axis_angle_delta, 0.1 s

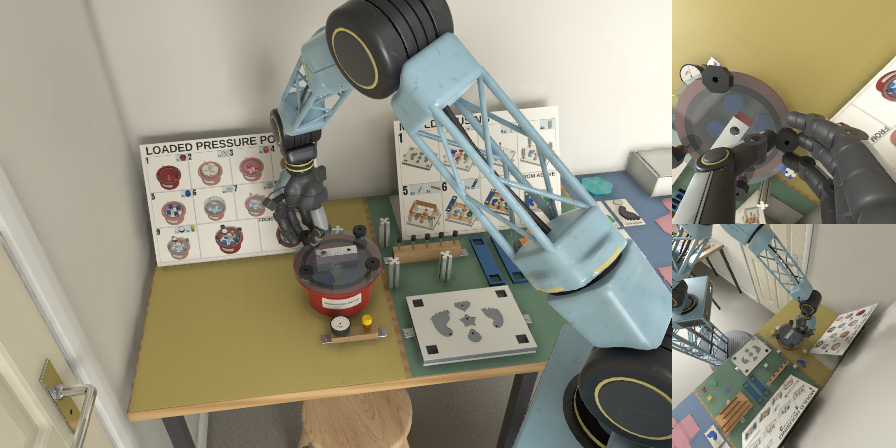R 743 -237 142, -1 1 -100, 97 -25 -1, 24, tips 0 -21 175, 30 11 175, 0 27 179, -30 9 174. Camera 137 536 974, 43 -64 -64, -85 -53 -4

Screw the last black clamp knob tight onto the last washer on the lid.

position: 0.2 0.1 0.1; rotation: -0.02 -0.01 -1.00 24.5; gripper: 0.9; thumb: 0.0 2.0 -0.9; index: 0.0 -0.4 -0.1; middle: 0.0 -2.0 -0.6; ring: 0.0 -0.3 0.0
